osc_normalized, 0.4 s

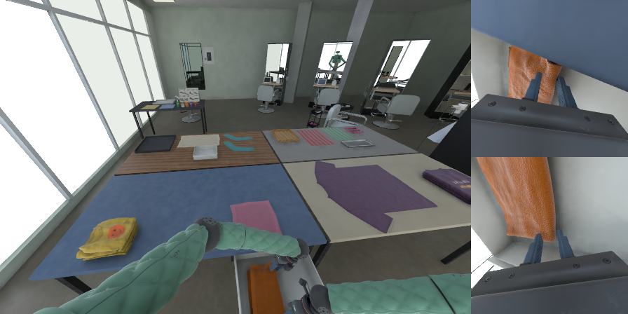R 313 -275 714, 0 48 -88, 0 -88 -48, 29. L 503 -276 713, -1 49 -87, 0 -87 -49, 31. Base. Head -7 33. Camera 149 -21 1695, 83 -10 -55, -12 -99 0

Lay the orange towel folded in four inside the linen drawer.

[0.004, -0.063, 0.180, -0.039, 0.000, 0.000, 0.39, 0.003, -0.062, 0.179, -0.042, -0.006, -0.002, 0.44, 0.000, 0.000, 0.000, 0.000, 0.000]
